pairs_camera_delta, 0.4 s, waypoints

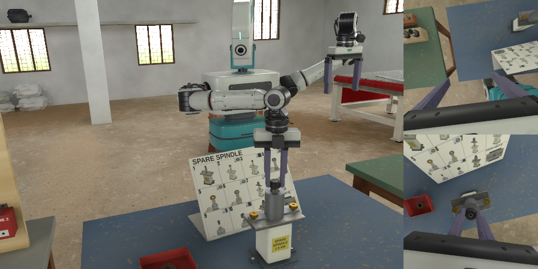R 223 145 964, 4 96 28, 100 -1 -9, 32. L 557 -181 1265, 4 96 29, -94 13 -31, 128. Base. Camera 689, -4 -96 -29

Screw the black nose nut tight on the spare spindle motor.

R: position x=+0 y=+0 z=+0 rotation rx=+2.0 ry=+51.8 rz=+15.6 grip=-31 | L: position x=+0 y=+0 z=+0 | base forward=+0 left=+0 turn_left=+0.0
